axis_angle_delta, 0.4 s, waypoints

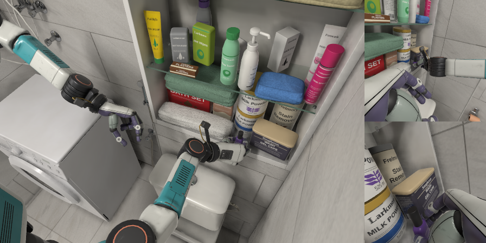R 769 86 1028, 58 58 -57, 70 -71 1, 20, tips 15 29 122, 24 64 123, 6 65 123, -8 28 66, -17 30 58. L 416 147 1144, 1 -71 -71, -100 -1 0, 30, tips 15 -25 122, 24 -70 123, 7 -70 123, -9 -31 78, -18 -32 70. Camera 465 -319 1755, 16 61 -78, 94 -32 -6

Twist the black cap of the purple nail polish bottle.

right position: -4.2 -3.2 1.0; rotation: 0.02 0.05 1.00 7.0; gripper: 0.5; thumb: 0.3 2.8 -1.2; index: -0.2 -1.4 -0.4; middle: -0.1 -1.6 -0.7; ring: 0.0 0.0 -0.2; little: 0.0 0.0 0.0
left position: 0.0 0.0 0.0; rotation: 0.83 -0.34 0.44 0.1; gripper: 3.0; thumb: 0.0 0.0 -0.1; index: 0.0 0.0 0.0; middle: 0.0 0.0 -0.1; ring: 0.0 0.0 0.0; little: 0.0 0.0 0.0
